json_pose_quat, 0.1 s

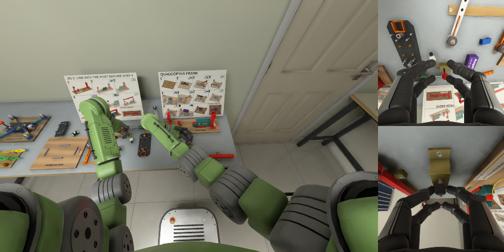R 514 -14 53, 1 -74 -67, 100 1 0, 19, tips 18 -17 146, 18 18 146, -18 10 144, -18 -10 144. L 519 360 115, 18 7 -98, -2 100 6, 21, tips 18 19 147, 18 -18 147, -18 -19 146, -18 19 147. Base. Head -2 54. Camera 107 0 740, 59 -2 -81, -3 -100 0
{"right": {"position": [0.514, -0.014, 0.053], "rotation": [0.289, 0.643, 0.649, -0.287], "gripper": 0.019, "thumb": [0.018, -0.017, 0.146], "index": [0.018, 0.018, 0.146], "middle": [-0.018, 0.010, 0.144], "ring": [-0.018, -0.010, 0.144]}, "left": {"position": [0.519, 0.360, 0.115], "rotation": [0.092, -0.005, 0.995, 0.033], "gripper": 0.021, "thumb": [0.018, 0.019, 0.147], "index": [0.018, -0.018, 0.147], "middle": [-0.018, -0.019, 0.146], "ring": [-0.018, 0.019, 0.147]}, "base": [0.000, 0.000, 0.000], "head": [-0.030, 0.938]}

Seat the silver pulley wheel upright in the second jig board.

{"right": {"gripper": 0.003, "thumb": [0.018, -0.007, 0.143], "index": [0.018, 0.006, 0.142], "middle": [-0.018, 0.004, 0.142], "ring": [-0.018, -0.005, 0.142]}, "left": {"thumb": [0.018, 0.018, 0.147], "index": [0.018, -0.019, 0.147], "ring": [-0.018, 0.020, 0.147]}}
